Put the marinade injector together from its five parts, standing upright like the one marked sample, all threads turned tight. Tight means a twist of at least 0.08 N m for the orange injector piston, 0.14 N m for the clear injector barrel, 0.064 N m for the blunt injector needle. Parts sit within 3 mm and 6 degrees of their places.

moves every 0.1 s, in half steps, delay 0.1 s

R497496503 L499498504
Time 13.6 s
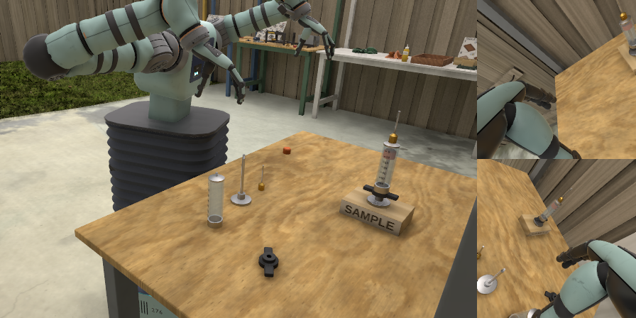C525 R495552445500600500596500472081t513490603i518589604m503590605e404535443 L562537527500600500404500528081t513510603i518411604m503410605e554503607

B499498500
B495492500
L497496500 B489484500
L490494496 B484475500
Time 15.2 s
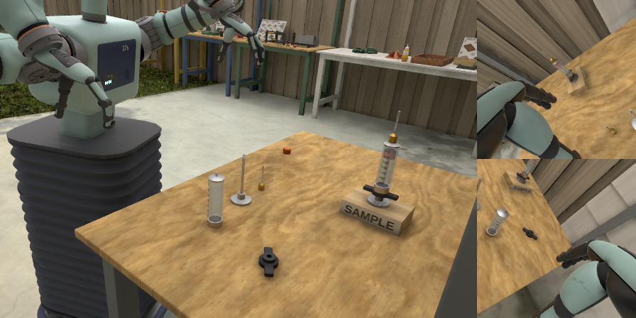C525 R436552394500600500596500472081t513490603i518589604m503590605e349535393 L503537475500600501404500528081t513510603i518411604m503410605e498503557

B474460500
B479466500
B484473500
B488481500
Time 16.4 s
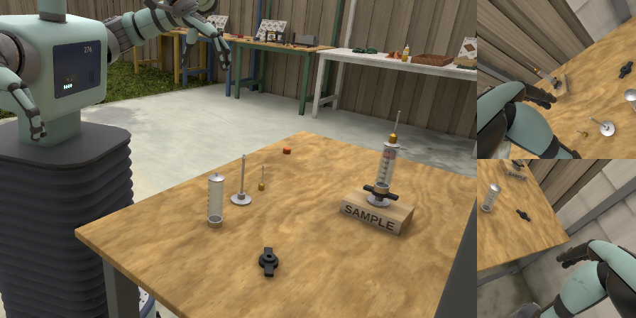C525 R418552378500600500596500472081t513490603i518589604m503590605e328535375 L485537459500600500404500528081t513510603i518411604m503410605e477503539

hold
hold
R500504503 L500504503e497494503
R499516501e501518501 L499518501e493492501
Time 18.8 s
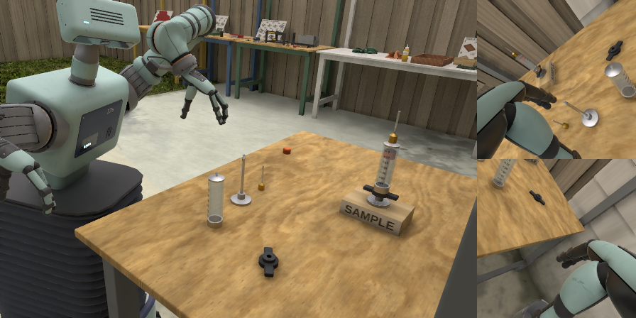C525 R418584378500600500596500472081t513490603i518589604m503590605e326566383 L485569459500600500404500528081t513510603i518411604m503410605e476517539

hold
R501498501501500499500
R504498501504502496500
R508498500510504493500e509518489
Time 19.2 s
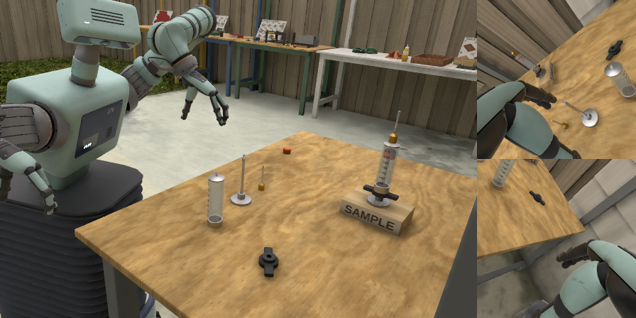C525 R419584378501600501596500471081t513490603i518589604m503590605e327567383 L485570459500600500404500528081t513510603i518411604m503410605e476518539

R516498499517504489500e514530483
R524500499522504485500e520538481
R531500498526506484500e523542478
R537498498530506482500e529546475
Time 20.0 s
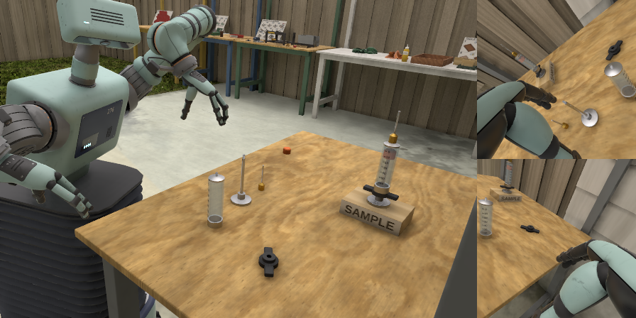C525 R435584378524588542593493463081t513490603i518589604m503590605e337583374 L485570459500600500404500528081t513510603i518411604m503410605e476518539

R576488510544502485500e574550468
R582482513546500487500e584544469
R587480516544496491500e591538471
R590488519534492495500e600526474
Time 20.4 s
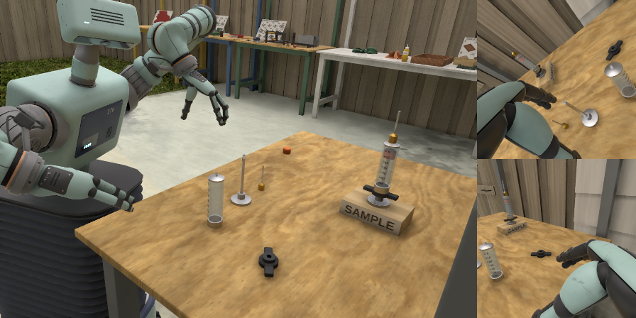C525 R453581380531565569592498461081t513490603i518589604m503590605e353593367 L485570459500600500404500528081t513510603i518411604m503410605e476518539

R593496522520488498500e601518478
R594502526507484499500e605508482
R594506532500482500500e604498487
R591502534494484500500e602484491
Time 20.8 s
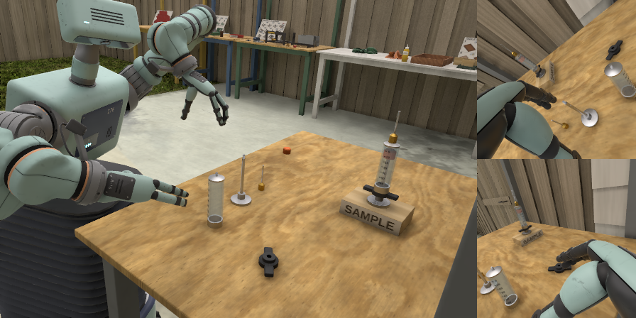C525 R471581385524555580595502470081t513490603i518589604m503590605e376596362 L485570459500600501404500528081t513510603i518411604m503410605e476517539

R586498534490486501500
R580494534486488503500
R574490531483490502500e583458503
R567486527482492501500e572448506
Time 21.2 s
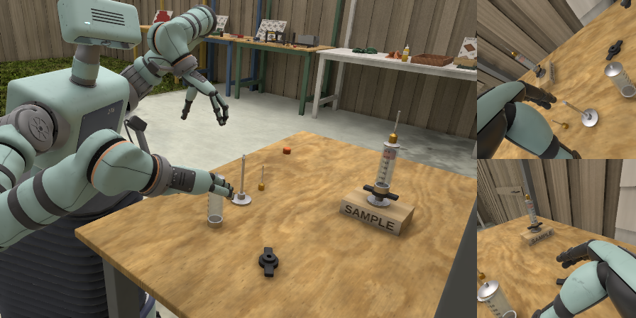C525 R492581393511562578599504484081t513490603i518589604m503590605e397591360 L485570459500600501404500528081t513510603i518411604m503410605e476517539

R558482520479494501500e563446508
R551478512479498501500e554444510
R544476505477500500500e546444511
R538476499475500499500e541450514
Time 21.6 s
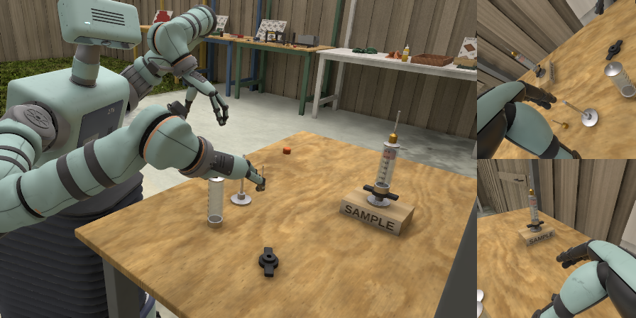C525 R505578395506573568599504488081t513490603i518589604m503590605e411578362 L485570459500600501404500528081t513510603i518411604m503410605e476517539

R530478494475500499500e532452513
R521478491477500500500e525456512
R517480489479500498500e522464512
R513482488482500498500e515470510
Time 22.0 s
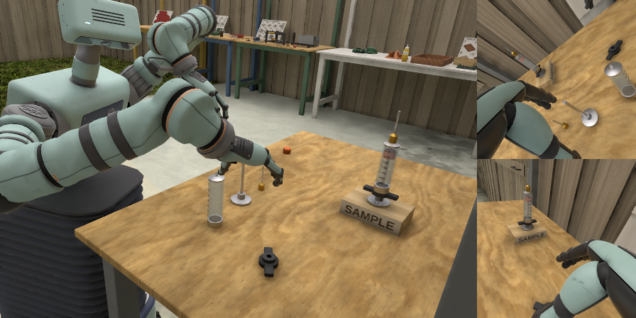C525 R512574393505584555599502488081t513490603i518589604m503590605e418567364 L485570459500600501404500528081t513510603i518411604m503410605e476517539

R507484490484500498500e514476509
R504488493489500500500e510484507
R503490497493500498500
hold
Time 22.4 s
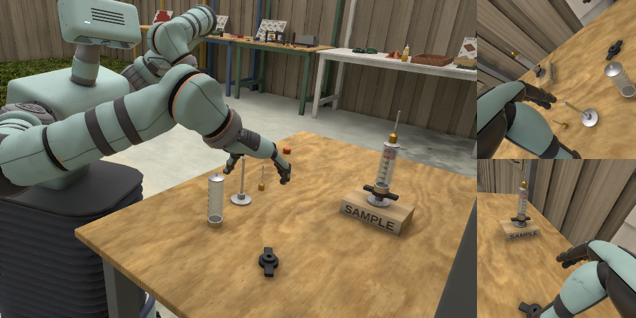C525 R514572390505589546599500488081t513490603i518589604m503590605e420561366 L485570459500600500404500528081t513510603i518411604m503410605e476517539

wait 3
R497496503
R496494504
hold
R497494506
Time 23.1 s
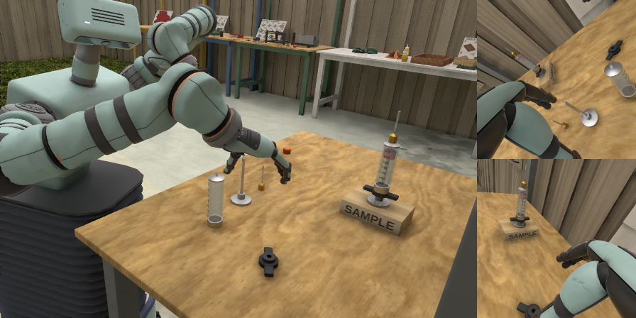C525 R514572390506589545599500488081t513490603i518589604m503590605e419561366 L485570459500600500404500528081t513510603i518411604m503410605e476517539

hold
hold
hold
Ri499500500m500494500
Ri498500500m500472495
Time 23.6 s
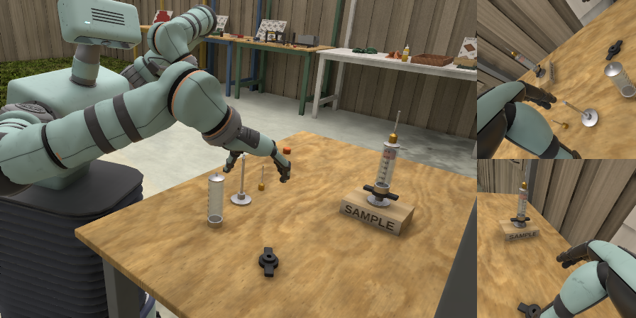C525 R513571390506589545599500488081t513490603i518589604m503589605e419561366 L485570459500600500404500528081t513510603i518411604m503410605e476517539

Ri496500500m501453477
Ri496500500m502456463
Rm503475466
R499496501
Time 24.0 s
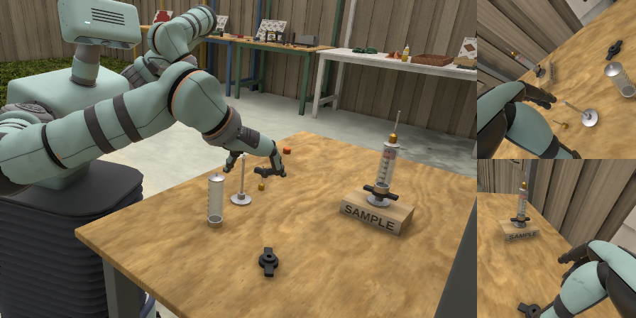C525 R513571390506589545599500488065t513490603i514589604m504544585e419561366 L485570459500600500404500528081t513510603i518411604m503410605e476517539

Rm500498493
Rm500500495
R499500504t500502501i500497501 L499496504500502500500
R501512504t500508501i500491501 L498488518500508500500
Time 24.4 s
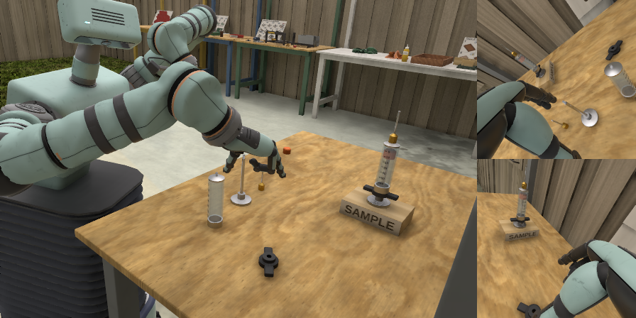C525 R513572390506589545599500488060t513489603i513588604m505537564e419561366 L485570459500600501404500528081t513510603i518411604m503410605e476517539

R507528504499498501500t500512501i500488501 L499480537499518499500
R517554506499492501500t500508502i500496501 L497468566500532500500
R523582506500490500500t500511503i500492501m500500498 L497456592500546500500
R527598508500488500500t500499500i500503499m500499500 L498452607500554500500
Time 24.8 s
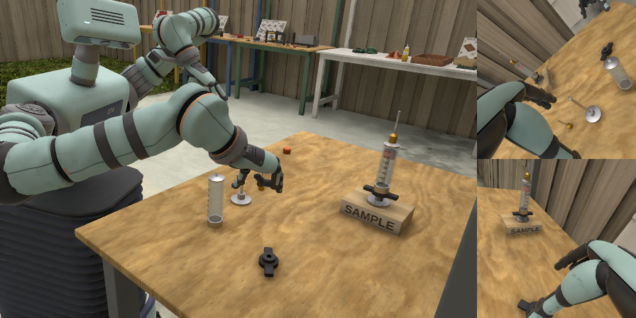C525 R516582391503589545600501492045t513499605i513578607m505537562e421564366 L485565469500600500411500546081t513510603i518411604m503410605e478519551

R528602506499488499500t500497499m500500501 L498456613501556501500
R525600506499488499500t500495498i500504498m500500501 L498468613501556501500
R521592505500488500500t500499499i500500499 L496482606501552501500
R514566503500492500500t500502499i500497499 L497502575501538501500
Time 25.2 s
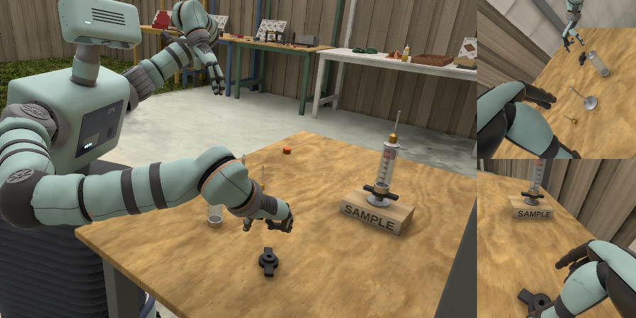C525 R522604392499589545600500501046t513499605i513578606m505537562e426576368 L485557493501600499438501578081t513510603i518411604m503410605e476531581

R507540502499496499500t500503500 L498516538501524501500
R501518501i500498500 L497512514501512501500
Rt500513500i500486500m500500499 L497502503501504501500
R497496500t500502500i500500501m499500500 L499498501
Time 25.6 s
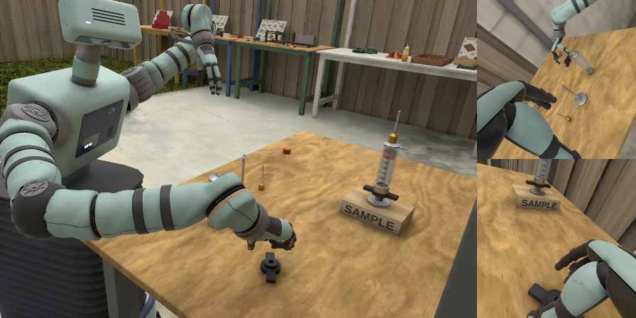C525 R524613392498589545600500504042t513501605i513575605m505537562e429582370 L484560501500600499451501587081t513510603i518411604m503410605e472538592

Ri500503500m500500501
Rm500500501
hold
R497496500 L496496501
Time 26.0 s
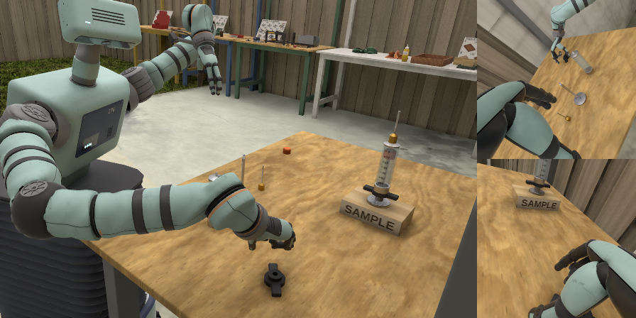C525 R524613392498589545600500504040t513504605i513575605m505537563e429582370 L484560501500600500451500587081t513510603i518411604m503410605e472538593

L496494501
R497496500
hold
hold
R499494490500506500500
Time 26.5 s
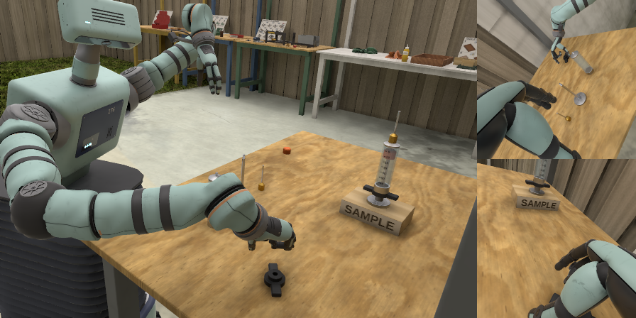C525 R524612391498589545600500504040t513503605i513576605m505537563e429582370 L484560501500600500451500587081t513510603i518411604m503410605e472538592

R501490475500514500500
R502488456500524500500
R503490445501532499500
R501500455500528500500
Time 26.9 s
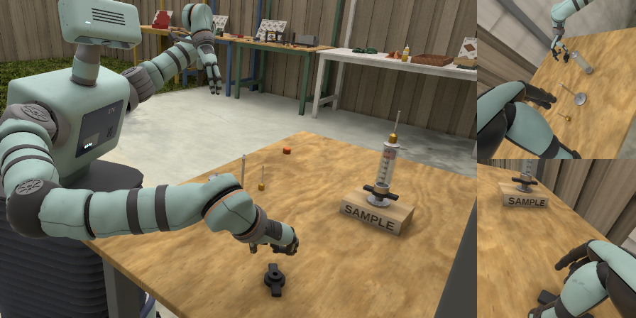C525 R525611386503589545600500494040t513503605i513576605m505537563e427581369 L484560501500600500451500587081t513510603i518411604m503410605e472538592

R501508472500520500500e497494497
R500504489
hold
hold
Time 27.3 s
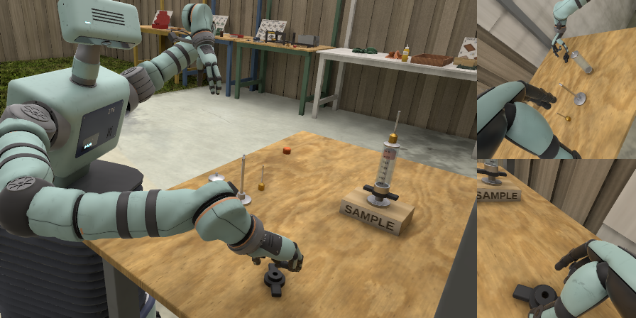C525 R526613378510589545598500478040t513503605i513576605m505537563e425579368 L484560501500600500451500587081t513510603i518411604m503410605e472538592

R496502501t500501500i500497500
R496510501i500498500
R497522503t500507500i500492500m500500498
R497530503t500503500i500498500m500500499
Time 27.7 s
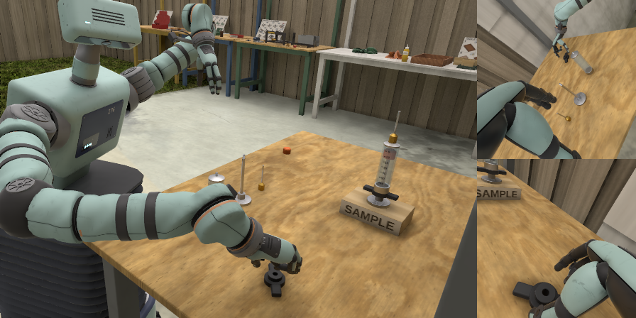C525 R526615378510589545598500479038t513504605i513574605m505537563e425580367 L484560501500600500451500587081t513510603i518411604m503410605e472538592

R497526500t500504500i500495500
R497518500t500499500i500498500m500500501
R497508503t500502500i500495500
Rt500503500i500495500
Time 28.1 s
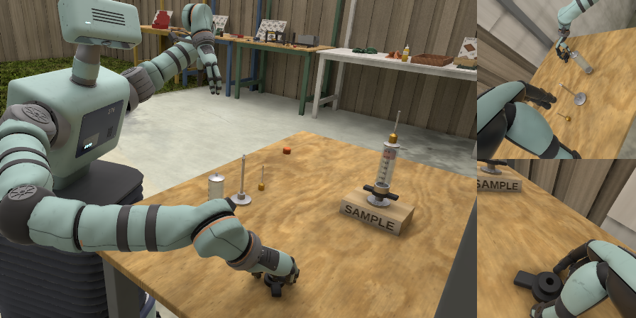C525 R525620378510589545598500479032t513508605i513568605m505537562e424583368 L484560501500600500451500587081t513510603i518411604m503410605e472538592

Ri500495500
Rt500504500i500495500
Ri500495500
Ri500495500
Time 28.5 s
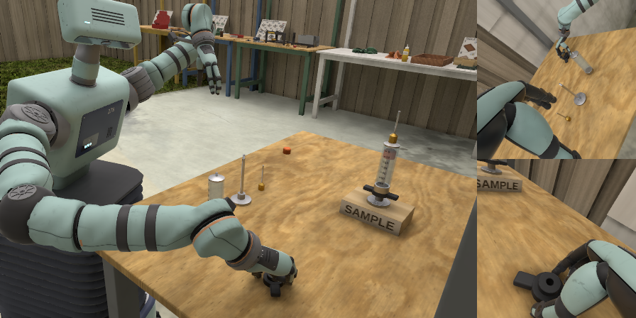C525 R525620378510589545598500479027t513510605i513563605m505537562e424583368 L484560501500600500451500587081t513510603i518411604m503410605e472538592

Rt499505500i499495500
Ri499494500
R499500501t499501500i500494500
Rt500505499i501493498m500500499
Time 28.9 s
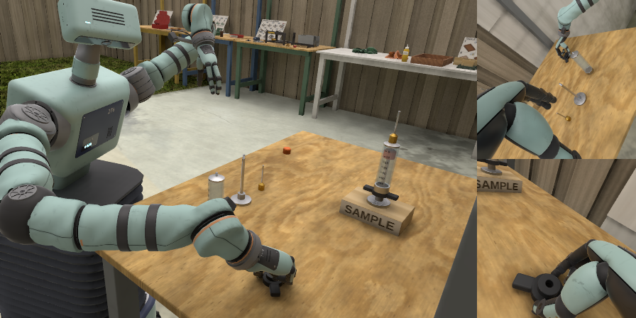C525 R525620379510589545598500479024t513512605i512560606m505537562e424583368 L484560501500600500451500587081t513510603i518411604m503410605e472538592

Rt501512498i502488496m500500497
Rt501518497i502483495
R497496503i502485496m500500497
R499484501t500518497i502485496m500500497
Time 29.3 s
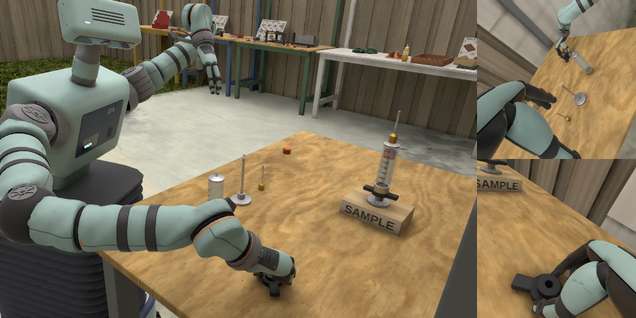C525 R525620378510589545598500479022t514513605i513557605m505537560e424583368 L484560501500600500451500587081t513510603i518411604m503410605e472538592

R497468506499502499500t500516497i501487496
R492442524499506499500t501510498i501492498m500500497
R488424545500510500500t501508499i501493499
R484424570500512500500t501508499i501492498m500500498
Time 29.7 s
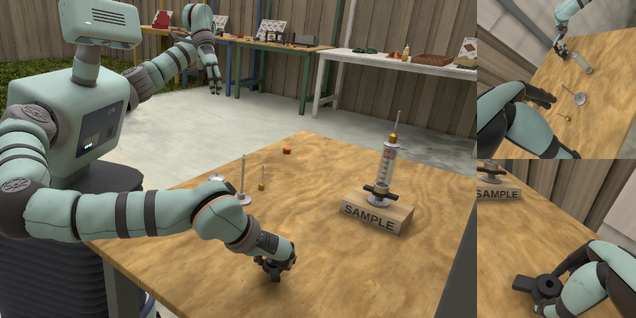C525 R525612382511589544597500475022t513513604i513558605m505537556e423580367 L484560501500600500451500587081t513510603i518411604m503410605e472538592

R481432587500514500500t501510499i501489498m500500498
R480440594501516501500t501512498i501488497m500500498
R480444597501516501500t501514498i502486497
R480448603500514500500t501516498i502485496m500501498
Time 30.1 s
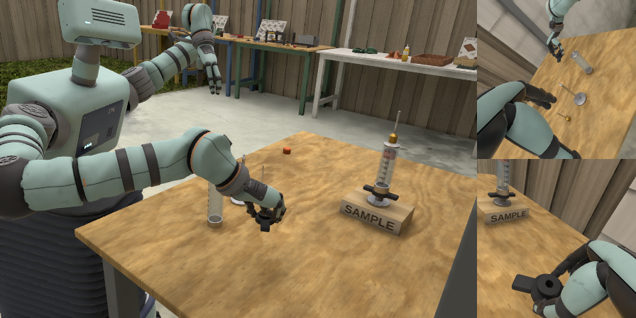C525 R521598401516589542593500464022t513513604i513558605m505537554e421570366 L484560501500600500451500587081t513510603i518411604m503410605e472538592

R478452604501514501500t501517497i502484495
R478454604501516501500
R480458603500516500500t502517497
R478462604500514500500
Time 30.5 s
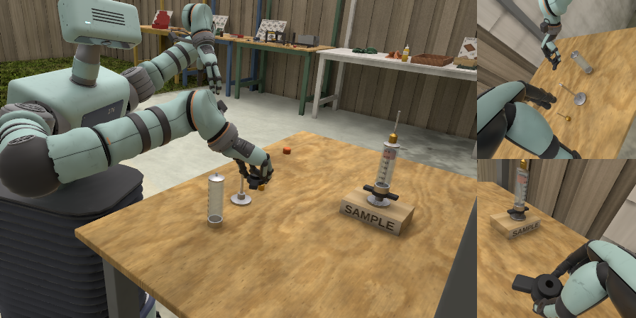C525 R517588423521589540588500453022t513514605i512558605m505538553e428563370 L484560501500600500451500587081t513510603i518411604m503410605e472538592

R477468606501514501500
R477478603501514501500
R480488594500514500500
R485504565500510500500
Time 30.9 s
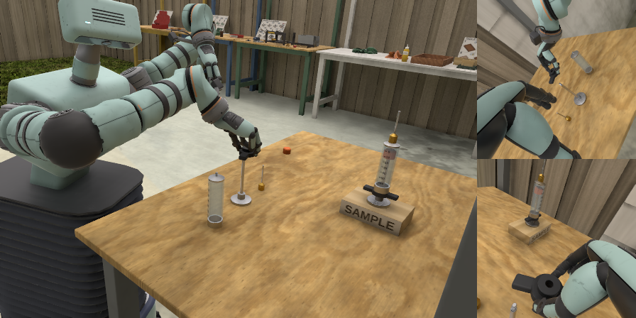C525 R513583446525589537583500444022t514513605i512558605m505538552e439556380 L484560501500600500451500587081t513510603i518411604m503410605e472538592

R491514534501506499500
R496508513t500515497i502487496
R497500503501500501500t500510498i502491498
Rt500508499i502493499
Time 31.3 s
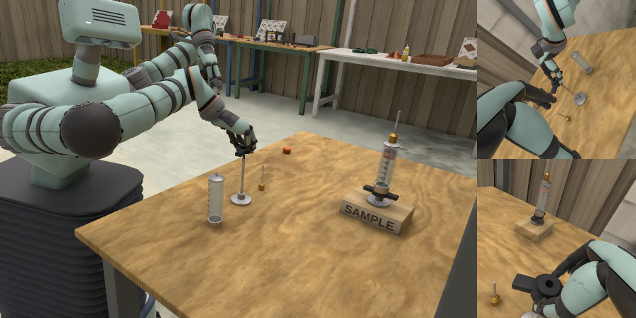C525 R512585453527589536581500441022t513514605i512558605m505538552e444554386 L484560501500600500451500587081t513510603i518411604m503410605e472538592

hold
R497498500m500500501
R499500499
R497502497
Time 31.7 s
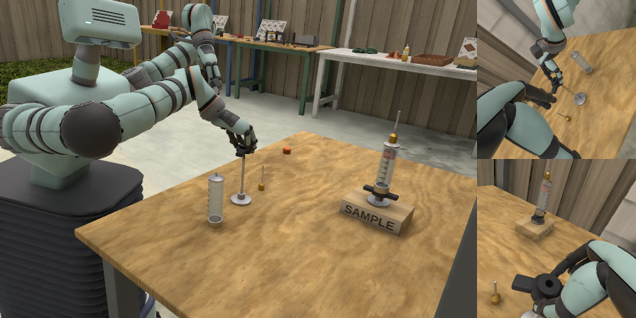C525 R511585453527589537581500441022t513513604i513559606m505538553e444554386 L484560501500600500451500587081t513510603i518411604m503410605e472538592

R497506497
R497508497
R496510499
R497512500
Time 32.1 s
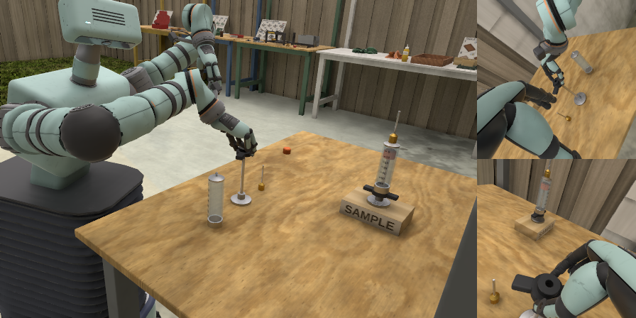C525 R511587452527589537581500441023t513513604i513559606m505538553e444555385 L484560501500600500451500587081t513510603i518411604m503410605e472538592

R499510499
R499508499
R497506500
hold
